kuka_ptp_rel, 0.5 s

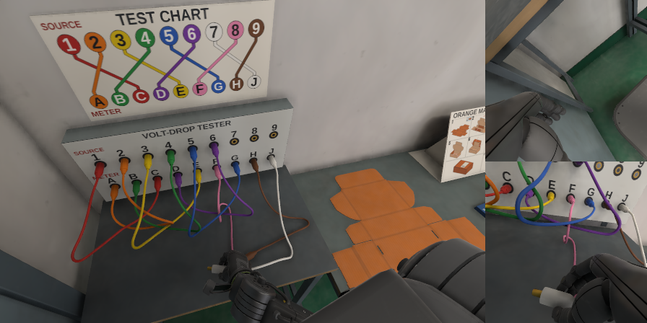R joints -22 17 -36 123 -31 -65 92, 334 -76 924, 25 40 -88, 79 -61 -5, 13, tips 12 27 104, 20 53 105, 5 52 104, -8 35 47, -18 35 43. L joints -52 5 0 115 0 -46 0, 123 223 792, -34 6 -94, -94 4 34, 81, tips 13 10 103, 18 -89 104, 3 -90 105, -11 -90 102, -24 -88 86. Torso joints 904. Base. Head -26 47. Camera 122 -33 1574, 61 -30 -73, -43 -90 0

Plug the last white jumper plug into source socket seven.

R: PTP_REL {A1 -18.95, A2 20.62, A3 30.85, A4 13.57, A5 39.51, A6 14.93, A7 14.29}
R: GRIP(0.0)
R: SET_thumb({thumb_x 1.3, thumb_y 8.7, thumb_z -4.3})
R: SET_index({index_x -0.8, index_y -4.8, index_z -2.3})
R: SET_middle({middle_x -0.3, middle_y -4.7, middle_z -2.5})
R: SET_ring({ring_x 0.1, ring_y 1.6, ring_z -0.3})
L: PTP_REL {A1 0.05, A2 0.07, A3 0.02, A4 -0.12, A5 0.11, A6 0.07, A7 -0.01}
